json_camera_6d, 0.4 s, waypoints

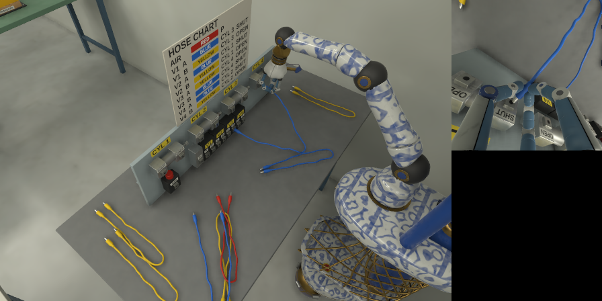R 189 -264 1278, -10 56 82, -51 68 -52, 7, tips 0 -15 146, 7 7 144, -5 8 142. Base. Camera 1042, 0 -61 -79
{"arm": {"position": [0.189, -0.264, 1.278], "rotation": [0.854, 0.472, -0.218, -0.511, 0.681, -0.525], "gripper": 0.007, "thumb": [0.000, -0.015, 0.146], "index": [0.007, 0.007, 0.144], "middle": [-0.005, 0.008, 0.142]}, "base": [0.000, 0.000, 0.000]}

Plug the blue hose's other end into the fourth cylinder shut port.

{"arm": {"position": [0.183, -0.268, 1.284], "rotation": [0.862, 0.459, -0.214, -0.498, 0.693, -0.522], "gripper": 0.000, "thumb": [0.000, 0.003, 0.136], "index": [-0.006, -0.004, 0.135], "middle": [0.004, -0.003, 0.135]}, "base": [0.000, 0.000, 0.000]}
